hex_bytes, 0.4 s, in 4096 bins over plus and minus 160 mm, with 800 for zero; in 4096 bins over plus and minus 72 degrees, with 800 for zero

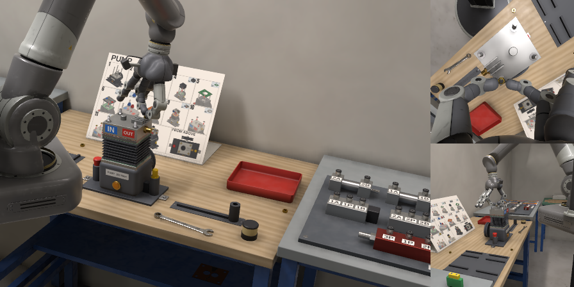R -136 594 1567, -12 99 -11, -49 4 87, 13, tips 0 -19 158, 30 125 157, 0 17 160, -30 125 157. Base. Camera 1596, 4 39 92, 100 -9 0

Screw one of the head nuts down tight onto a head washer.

8098027F98027FF60AE95800800800800800800800800800800800800800800800
